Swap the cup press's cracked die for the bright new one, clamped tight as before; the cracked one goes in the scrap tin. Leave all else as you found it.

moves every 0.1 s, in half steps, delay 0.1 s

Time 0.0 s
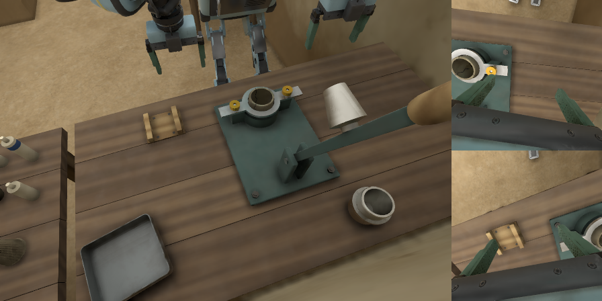C562 R464617377500600501598500520110e396573412 L563604384500600499598500519110e620561435

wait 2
R502500496498500500500
R505502491494502497500
R508504485491504495500
R509504481489504494500
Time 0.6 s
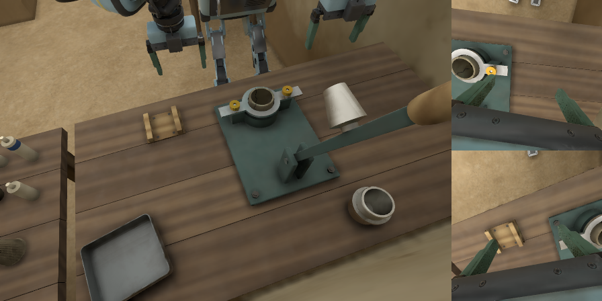C562 R465617375502600497598498518110e396574412 L563604384500600499598500519110e620561435

R511502475485504494500
R516502468481504491500e498500502
R519500464477504489500e498494504
R521498460474504486500
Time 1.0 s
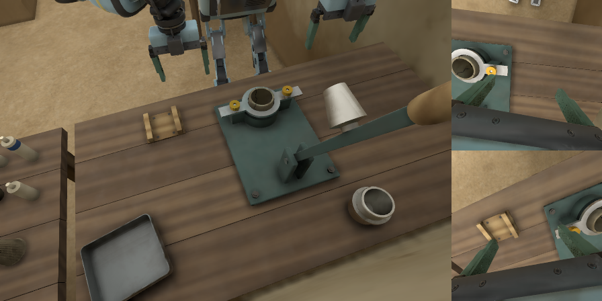C562 R468618369508598483599495516110e395573412 L563604384500600499598500519110e620561435

R526494455470504486500
R528490453468502484500e496504503
R532484452466500481500e493500505
R536476452464498479500e493500505
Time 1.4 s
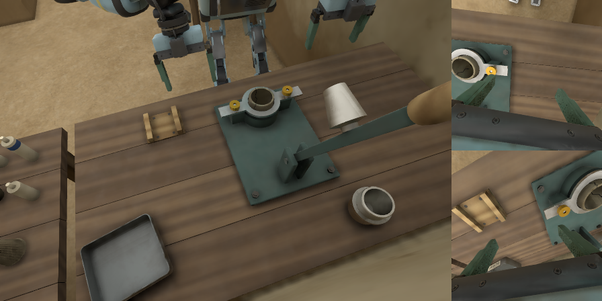C562 R474616360517591463598488516110e395574413 L563604384500600500598500519110e620561435

R542470453463492477500e496504503
R546464458461486477500e496508503
R550458460458480478500
R554452469456474480500
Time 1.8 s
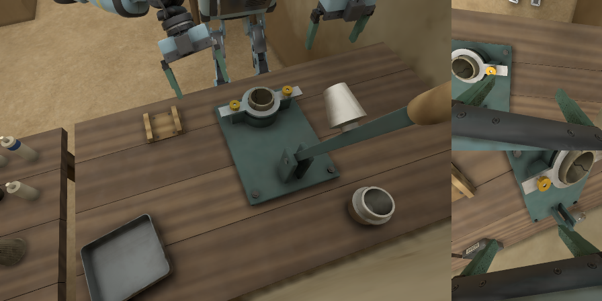C562 R483609350535573441594478528110e394575414 L563604384500600500598500519110e620562435

R560444475452468482500
R561442484447462487500
R560438492442458493500e500530498
R556436501438456496500e500536498
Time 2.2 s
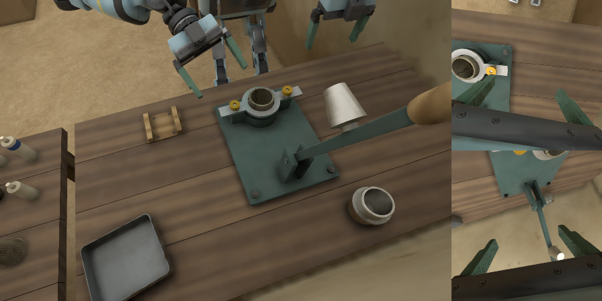C562 R498595345562539432577488562110e393581413 L563604384500600499598500519110e620561435

R551438511434458497500e502538498
R546440522430460499500e500540500
R540442533425460500500e502540500
R531450544423462502500
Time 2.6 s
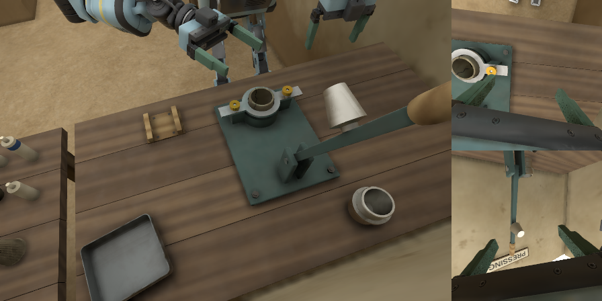C562 R508582349582505443554526580110e394589413 L563604384500600500598500519110e620561435

R523456555421464502500
R518470563421468502500
R513482570419468504500
R508492578423468504500
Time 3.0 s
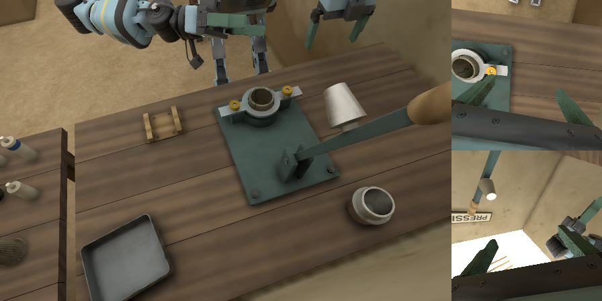C562 R512575363594481471534572560110e393597414 L563604384500600499598500519110e620561435

R507498588431466503500
R511508598443460507500e504516501
R514516607456452514500e511502491
R516528613468446526500e514482484
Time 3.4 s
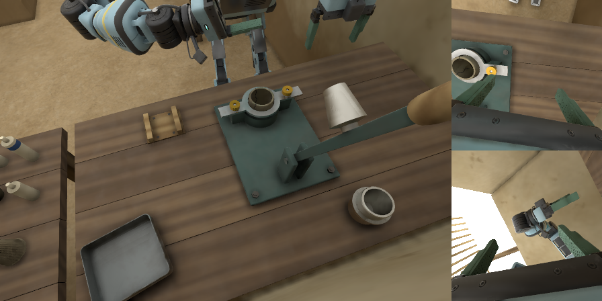C562 R514576381598479504518593532110e393601415 L563604384500600499598500519110e620561435

R512538608481446538500e515466480
R502550595491452551500e517458478
R490558575494462560500e517454480
R481566554492472563500e516454482
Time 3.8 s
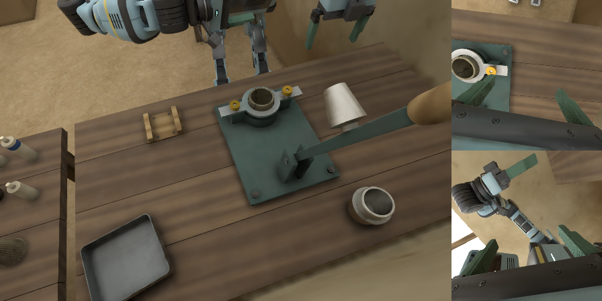C562 R515585403590512542478596520110e396595411 L563604384500600500598500519110e620561435

R471566535489482565500e518454484
R463566519489490567500e514456488
R455560502488498565500e511456491
R451554490484506562500e509456495
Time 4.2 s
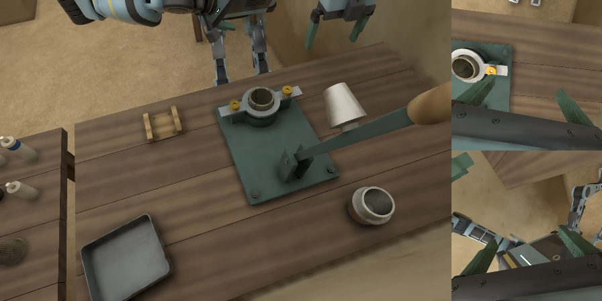C562 R508600409568555549434574508110e399585408 L563604384500600500598500519110e620561435

R448544479482512560500e511458495
R447536471481516556500e511460495
R448526467479520550500e508464499
R448516465480522546500
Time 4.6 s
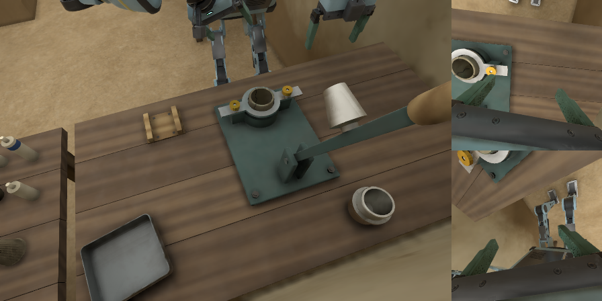C562 R497609404540585534409540509110e401576407 L563604384500600500598500519110e620561435

R452508464480522542500
R454504464479522536500
R460500469480520530500
R463496471483520526500
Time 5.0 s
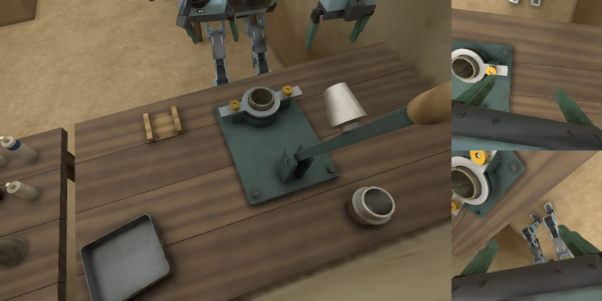C562 R486610397517597515403514521110e403569408 L563604384500600499598500519110e620561435

R469492474485518522500
R475492479488514517500
R482494486488510513500
R487496490491508509500
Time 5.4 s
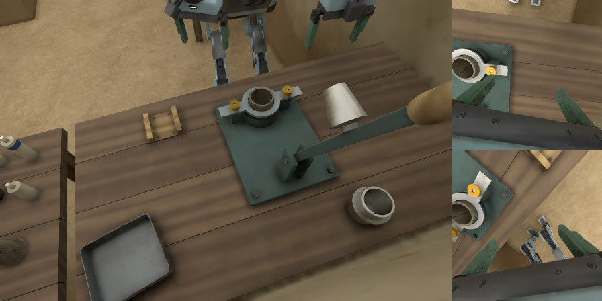C562 R479609391502600502405501532110e404564408 L563604384500600499598500519110e620561435

R493498495
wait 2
R500500500
hold
B501500500
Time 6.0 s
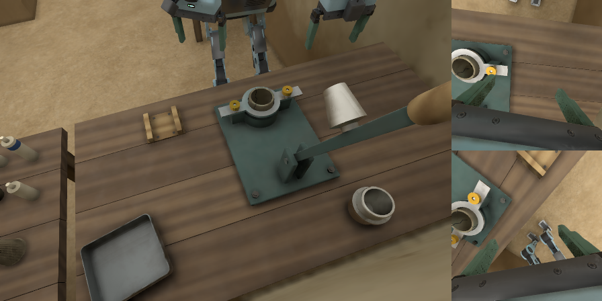C562 R478609390500600500406500534110e404564409 L563604384500600499598500519110e620561435

B508496504
B520489511
B534482519
B544477524
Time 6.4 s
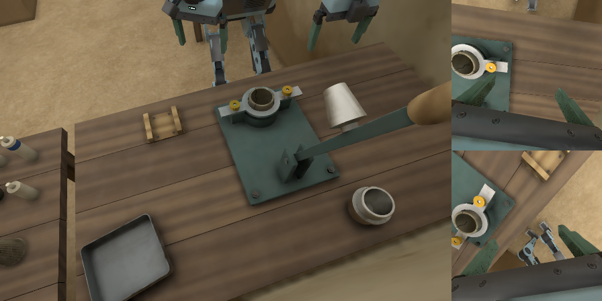C562 R479608385500600499405500532110e404564403 L564604380500600499598500521110e620561433

B549475526
B547476525
B540479522
B529485516
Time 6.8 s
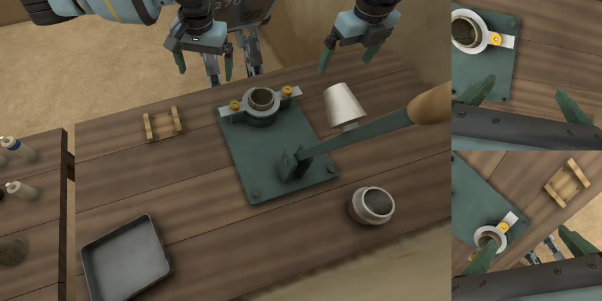C562 R482609359500600500403500525110e406564374 L568604361500600500596500529110e619561420

B515492508
hold
hold
hold
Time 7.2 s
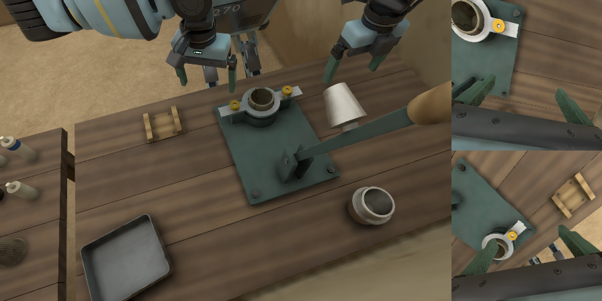C562 R484609353500600500403500522110e408564361 L569604357500600500595500531110e619561414

hold
hold
hold
hold
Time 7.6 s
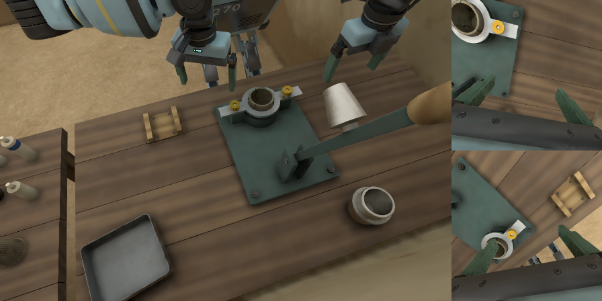C562 R484609353500600500403500522110e408564362 L569604357500600499595500531110e619561415

R502502500500502500460 L492504503500530500460
R504504501500504500460 L483508506500562500460
R506504503500506500460 L479512509500580500460
R508504503500506500460 L478512511500586500460e497510494
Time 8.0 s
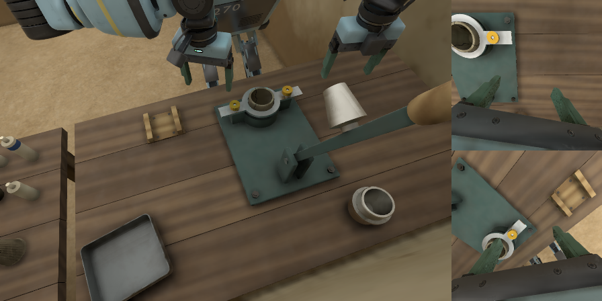C562 R484609353500600500403500525077e408564362 L566606358500600499600500493079e619564413

R510506503500508500469 L476512513500590500467e495506493
R512508504500510500500 L476512511500592500500
R514510504500512500500 L476514511502592500500
R516510504500512500500 L476512511502592500500
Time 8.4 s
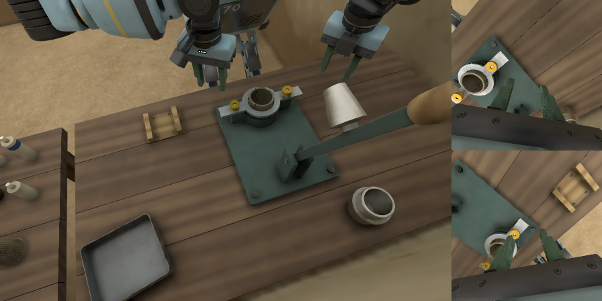C562 R486610354500600500405500531046e410564361 L562608360500600500578500437046e618565412

R516510504500514500500 L476512511500590502500e493510491
R515510506500516500500 L476512511500590502500
R519512507500518500500 L476512511500592500500
R521514507500518500500 L476512511500592500500
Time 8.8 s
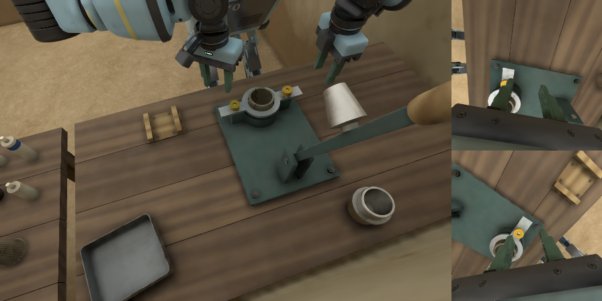C562 R490613355500600500409500542046e413564360 L556611363500600500520500402046e617569410

R519514507500518500500 L477512509500592500500e493514491
R519514507500516500500 L476514511500592500500e493508491
R519512507500516498500 L476512511500592500500e489510491
R518512504500516498500 L476512511500590502500e491514491
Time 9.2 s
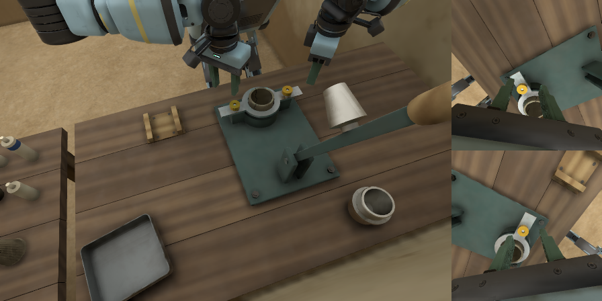C562 R495616357500600500416500555046e418564358 L551614366500600500445500417046e614573407

R516510504500514500500 L476512511500590502500e491516491
R514510504500512500500 L476512511500592500500e491516491
R512508504500510500500 L476512511500594500500e485512488
R509508505502510500500 L476512511500592500500e489514491
